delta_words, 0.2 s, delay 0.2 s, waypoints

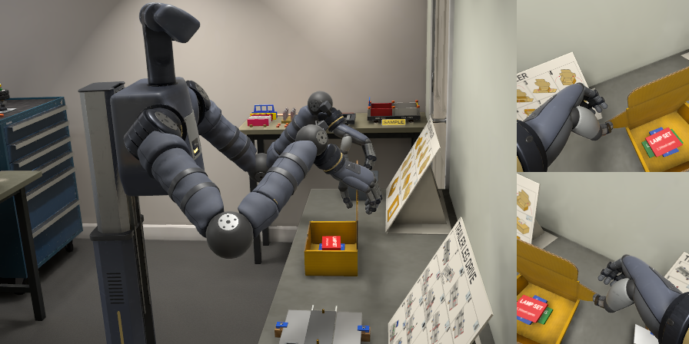R 215 523 1490, 4 94 34, 99 0 -13, 28, tips 15 25 125, 21 68 125, 4 69 125, -13 69 122, -28 71 110. L 254 522 1781, -5 94 -34, -99 0 13, 28, tips 15 -25 125, 21 -68 125, 4 -68 125, -13 -69 122, -27 -71 109. Base. Camera 736, -2 28 96, 100 6 0

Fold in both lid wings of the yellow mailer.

R down 3 away 1 close 10t500506500i500495500m500495500r500494500l500495500 L down 4 near 1 tipaway 0 close 9t500494500i500504500m500504500r500505500l500505500 B500500500
